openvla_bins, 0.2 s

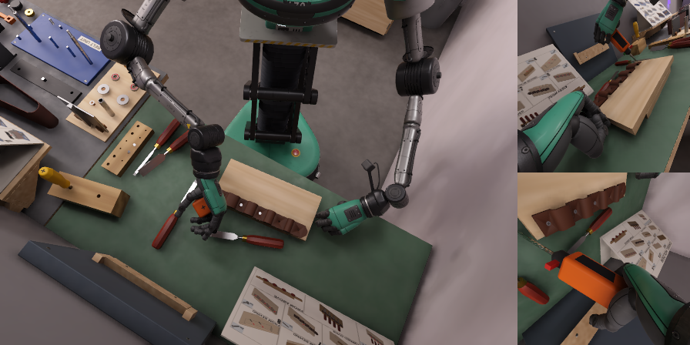R -159 122 742, -65 72 25, 76 61 21, 28, tips 15 6 124, 20 42 116, 4 54 125, -12 62 116, -26 83 110. L 177 129 895, -45 24 86, 79 -33 51, 0, tips 21 -44 81, 18 -48 124, 6 -44 74, -10 -40 66, -22 -39 60. Base. Camera 1732, 4 -33 -94

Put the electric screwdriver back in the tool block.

127 123 126 113 127 130 71 128 128 128 128 128 128 128 128 128 128 128 128 128 128 128 128 128 128 128 128 128 0 128 128 128 128 128 128 128 128 128 128 128 128 128 128 128 128 128 128
